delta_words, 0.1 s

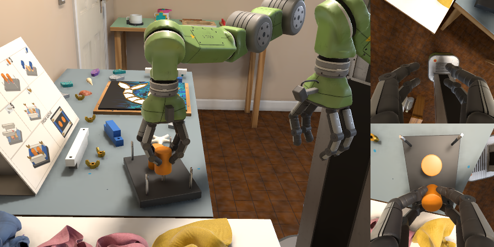R -35 415 758, 0 100 0, 95 0 32, 15, tips 19 -16 145, 18 15 145, -18 15 145, -18 -16 145. L 280 344 693, 0 100 0, -53 0 85, 51, tips 18 34 147, 18 -34 147, -18 -34 147, -18 34 147. Base. Camera 500, 1 40 91, 100 -3 0

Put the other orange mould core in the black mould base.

R right 1 down 2 close 15t500516493i502479490m502478490r502523489 L right 0 tipaway 0 open 1t500500500i500500500m500500500r500500500 B500500500
